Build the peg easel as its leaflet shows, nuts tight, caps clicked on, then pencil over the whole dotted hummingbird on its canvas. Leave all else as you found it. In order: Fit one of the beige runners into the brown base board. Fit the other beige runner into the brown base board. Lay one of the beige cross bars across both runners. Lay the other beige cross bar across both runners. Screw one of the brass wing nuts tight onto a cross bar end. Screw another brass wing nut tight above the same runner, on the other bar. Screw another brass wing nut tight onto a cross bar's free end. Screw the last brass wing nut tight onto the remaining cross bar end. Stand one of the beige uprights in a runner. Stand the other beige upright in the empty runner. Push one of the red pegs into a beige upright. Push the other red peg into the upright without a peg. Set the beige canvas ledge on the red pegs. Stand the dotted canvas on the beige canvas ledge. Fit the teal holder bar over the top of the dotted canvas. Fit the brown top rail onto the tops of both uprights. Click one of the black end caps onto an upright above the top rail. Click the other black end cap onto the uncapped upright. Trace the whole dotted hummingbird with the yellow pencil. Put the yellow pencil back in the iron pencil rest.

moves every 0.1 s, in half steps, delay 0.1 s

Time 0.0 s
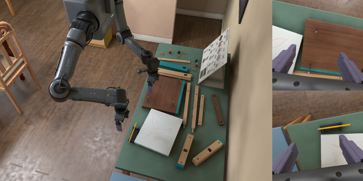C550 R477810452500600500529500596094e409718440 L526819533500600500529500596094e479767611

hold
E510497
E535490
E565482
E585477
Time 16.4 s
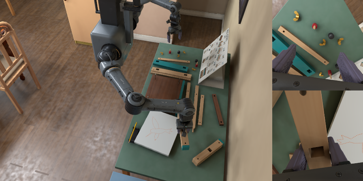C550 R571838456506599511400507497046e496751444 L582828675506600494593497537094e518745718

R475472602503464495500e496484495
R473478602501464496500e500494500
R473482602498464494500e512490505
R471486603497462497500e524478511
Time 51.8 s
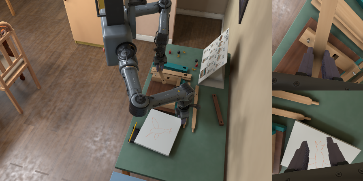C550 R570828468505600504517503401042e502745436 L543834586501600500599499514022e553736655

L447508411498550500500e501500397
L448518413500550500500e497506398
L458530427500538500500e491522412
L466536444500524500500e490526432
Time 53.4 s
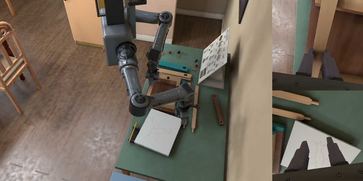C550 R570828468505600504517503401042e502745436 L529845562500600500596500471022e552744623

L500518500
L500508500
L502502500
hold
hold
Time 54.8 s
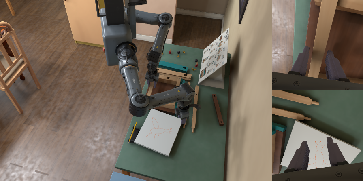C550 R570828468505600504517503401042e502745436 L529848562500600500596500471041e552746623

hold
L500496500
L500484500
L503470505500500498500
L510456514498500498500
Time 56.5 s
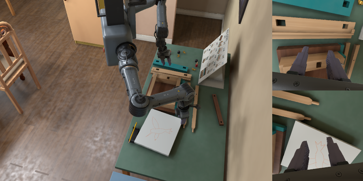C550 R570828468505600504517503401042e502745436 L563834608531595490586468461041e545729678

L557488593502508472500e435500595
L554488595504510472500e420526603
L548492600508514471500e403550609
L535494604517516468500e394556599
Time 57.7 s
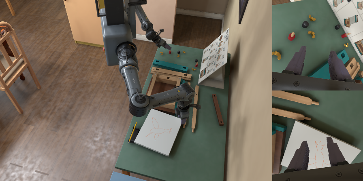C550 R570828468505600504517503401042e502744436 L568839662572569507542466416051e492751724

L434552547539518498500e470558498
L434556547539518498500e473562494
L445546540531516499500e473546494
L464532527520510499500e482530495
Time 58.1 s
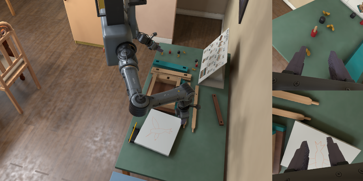C550 R570828468505600504517503401042e502745436 L553851672573566516529491405051e484762723

L484514514510504500500e492516497
L497504504e496506499
hold
hold
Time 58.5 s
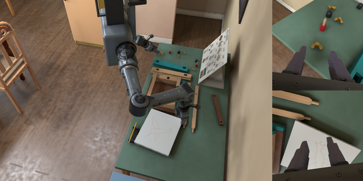C550 R570828468505600504517503401042e502745436 L547855676574564519525500403051e482766723

L508506501
L518514505
L531526507e501512496
L539534510e497520493
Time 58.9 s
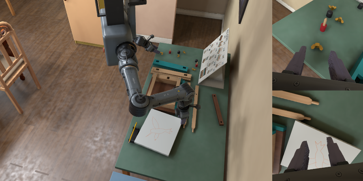C550 R570828468505600504517503401042e502745436 L549857676574564519525500403051e482766722

L537536510
L531528509
L523518506
L514510504
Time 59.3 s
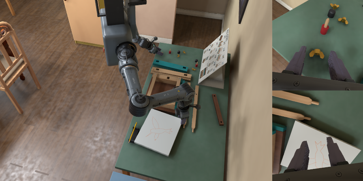C550 R570828468505600504517503401042e502745436 L557864678574564519525500403051e484770721

hold
L500502500
hold
L500500500500498500460
L500500500500498500460
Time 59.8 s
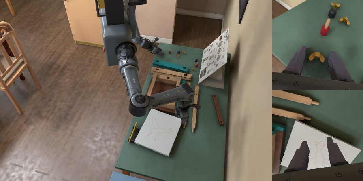C550 R570828468505600504517503401042e502745436 L559866679574564519525500403051e485770721

L500500500500500500460
hold
hold
L500500500500500500460
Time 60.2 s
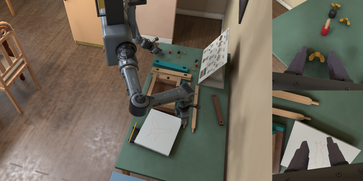C550 R570828468505600504517503401042e502745436 L559866679574564519526500403040e485770721

hold
hold
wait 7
L500486500
L500472498498500502500
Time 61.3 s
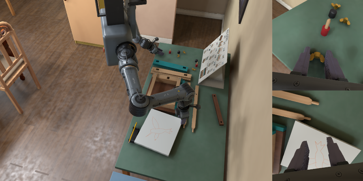C550 R570828468505600504517503401042e502745436 L559865679574564519525500403034e485770721

L499464492487500504500
L499464480474502508500
L493466465462504512500
L486468447451504519500
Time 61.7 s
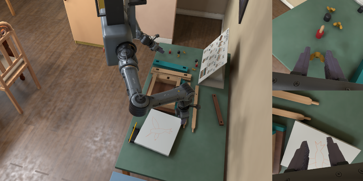C550 R570828468505600504517503401042e502745436 L559858675572569510525488404034e480763724

L478468430449504527500
L470468415453504531500
L466468404456504534500
L463468399462506537500
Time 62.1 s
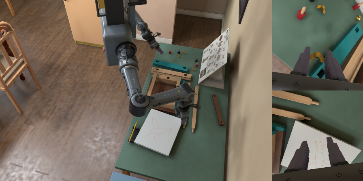C550 R570828468505600504517503401042e502745436 L554851659557580481528460413034e474755726

L463472399471506542500e561500495
L465474398477504545500e591504483
L467476396481502548500e609506474
L467478396484502550500
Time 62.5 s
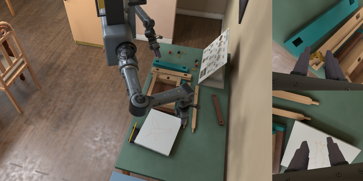C550 R570828468505600504517503401042e502745436 L546844637530588462540452422034e486754724

L469482396490502553500
L471486397494500556500
L479488398498500556500
L484490403500498557500e615512410
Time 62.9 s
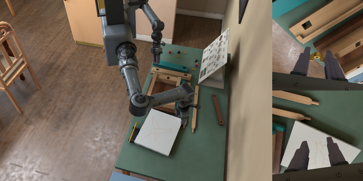C550 R570828468505600504517503401042e502744436 L539841615494590456557467425034e513757714

L490494405502496555500e599514406
L495498410502496553500e584522401
L499500427502496543500
L501500452502496529500
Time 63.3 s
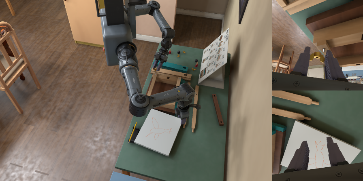C550 R570828468505600504517503401042e502745436 L538840595460581456567493426034e535761693

L499500478500498514500
hold
hold
hold
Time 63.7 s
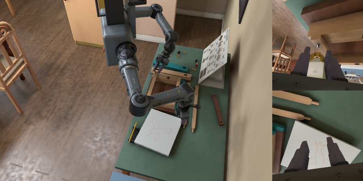C550 R570828468505600504517503401042e502745436 L538840591453577456568500427034e540763685

L502504500
L502508500
L500514502502500498500
L500518502
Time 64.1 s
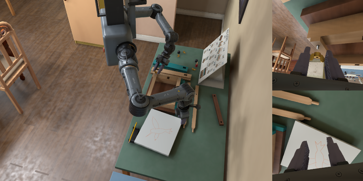C550 R570828468505600504517503401042e502745436 L538841591453577456568499427034e539764685

L500516500500500498500
L502512500
L500510500
L500508500
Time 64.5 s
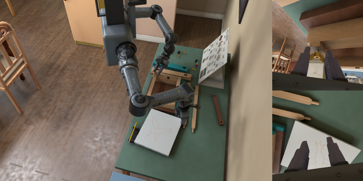C550 R570828468505600504517503401042e502745436 L538844591454577456568499427034e539765685

hold
L500508500
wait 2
L500504500
L500500500
L500492500
L500484500
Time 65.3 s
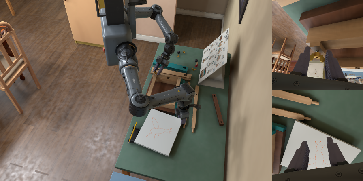C550 R570828468505600504517503401042e502745436 L538844591454578457568499427034e540765684

L500484500
L500490500
L500494500
hold
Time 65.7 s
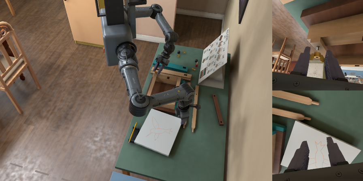C550 R570828468505600504517503401042e502745436 L538841591454578457568499427034e539764685

hold
hold
L500502500
L500506500500500502500
L500510500
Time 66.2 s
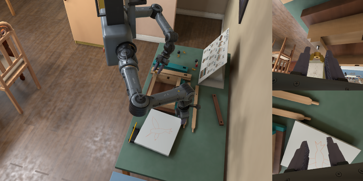C550 R570828468505600504517503401042e502745436 L538841591454578457568499427034e539764685

L500512498
L500512498
L498510500
L500508500
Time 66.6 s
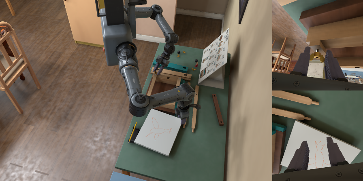C550 R570828468505600504517503401042e502745436 L538843591454577456568500427034e540765684

L500508500
L500508500
hold
L500500500500500500500
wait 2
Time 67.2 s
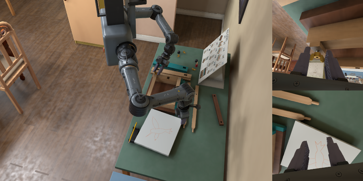C550 R570828468505600504517503401042e502745436 L538844591453577457568500427034e540765684

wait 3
L500494500
L500488500
L500486500500500498500
L498488500
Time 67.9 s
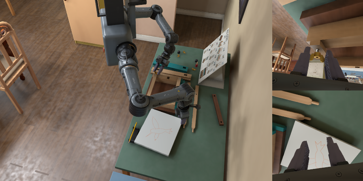C550 R570828468505600504517503401042e502745436 L538842591453577457568500427034e540765684

L500492500
hold
hold
hold
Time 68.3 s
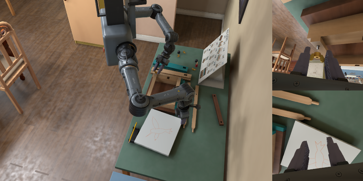C550 R570828468505600504517503401042e502745436 L538841591454577457568500427034e540764685

hold
L500504502
L500508502
L500512502
L500512500
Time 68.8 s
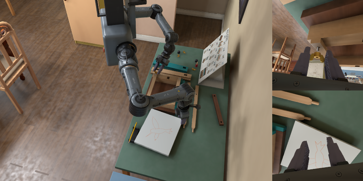C550 R570828468505600504517503401042e502745436 L538842591454577457568500427034e539764685

L500510500
L500510500
L500510502
L500508502
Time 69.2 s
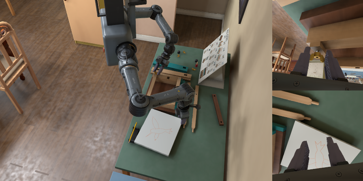C550 R570828468505600504517503401042e502745436 L538844591453577456568500427034e539765685

hold
L500500500500500500500
hold
L500500502500500498500
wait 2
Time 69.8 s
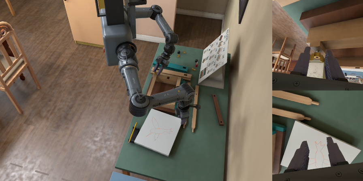C550 R570828468505600504517503401042e502745436 L538844591454577456568500427034e539765685

hold
L500494502
L500488502
L500486502
L502488502
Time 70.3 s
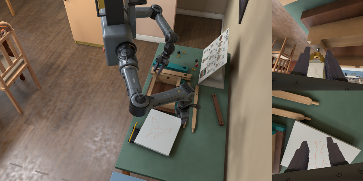C550 R570828468505600504517503401042e502745436 L538842591454577457568500427034e539765685

L500492500
hold
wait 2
L500502500
L500504498500500498500
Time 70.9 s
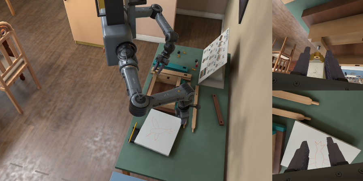C550 R570828468505600504517503401042e502745436 L538841591454577457568500427034e539764685

L501506496
L501508496
L500508498
L500506498
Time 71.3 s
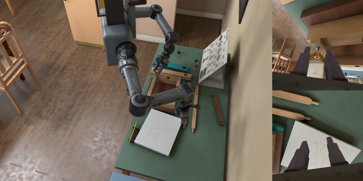C550 R570828468505600504517503401042e502745436 L538842591454578457568499427034e539765685

L500506500
L500508500
L500510500
L500510500
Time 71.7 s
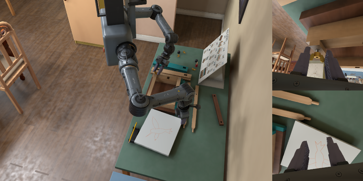C550 R570828468505600504517503401042e502745436 L538843591454578457568499427034e539765684

L500500500500500500500
L500500498
hold
hold
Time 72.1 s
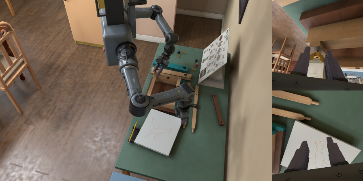C550 R570828468505600504517503401042e502745436 L538844591454577457568500427034e539766684

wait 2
L500500498500500498500
L498498498
L498494498
L500488498
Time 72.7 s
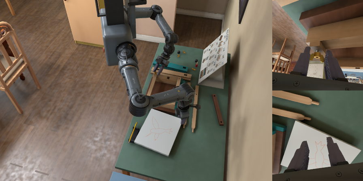C550 R570828468505600504517503401042e502745436 L538843591455578457568499427034e539765684

L500486498
L498490500
L498492500
hold
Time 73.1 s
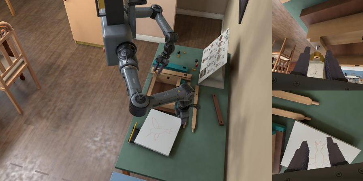C550 R570828468505600504517503401042e502745436 L538841590455578457568499427034e539764685

hold
hold
L500502500
L500506502
L499508504
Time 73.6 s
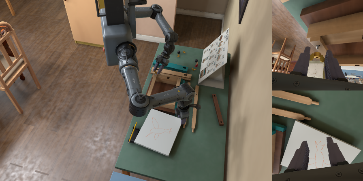C550 R570828468505600504517503401042e502745436 L538841590455578457568499427034e540764685

L499508504500500502500
L500508502
L500506500
L500506500
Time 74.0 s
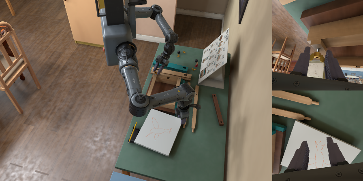C550 R570828468505600504517503401042e502745436 L538843591454577457568500427034e539765685

L500510500
L500510500
L500508500
hold
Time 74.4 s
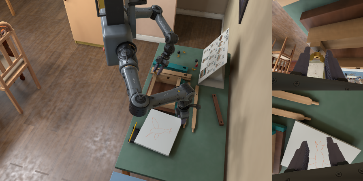C550 R570828468505600504517503401042e502745436 L538844591453577457568500427034e539766684

hold
L500504500
L500500500
L500492500
L500484500
L500484500
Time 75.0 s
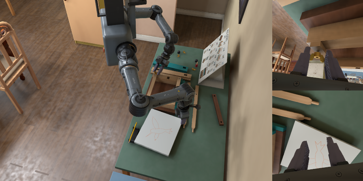C550 R570828468505600504517503401042e502745436 L538843591454577457568500427034e539766685

L500490500
L500494500
hold
hold
